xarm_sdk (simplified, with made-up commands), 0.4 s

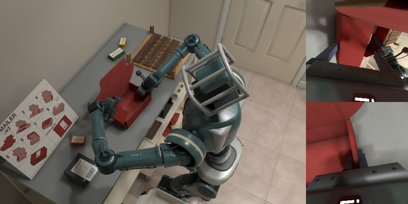R 525 -122 28, 52 -4 -85, 0 -100 5, 12. L 514 103 108, 0 -62 -78, 0 -78 62, 110. Base. Camera -162 762 1365, 34 -51 -79, -84 -55 0
right.set_servo_cartesian([525.2, -121.8, 27.6, 176.3, -31.5, 2.2])
right.set_gripper_position(93)
left.set_servo_cartesian([513.7, 102.6, 108.2, 141.5, 0.2, -0.1])
left.set_gripper_position(850)
base.move(0.0, 0.0, 0.0)

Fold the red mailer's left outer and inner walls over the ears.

right.set_servo_cartesian([525.2, -121.5, 20.6, 175.9, -31.8, 2.5])
right.set_gripper_position(82)
left.set_servo_cartesian([514.4, 89.0, 111.9, 138.9, 0.5, -0.4])
base.move(0.0, -0.1, 0.0)
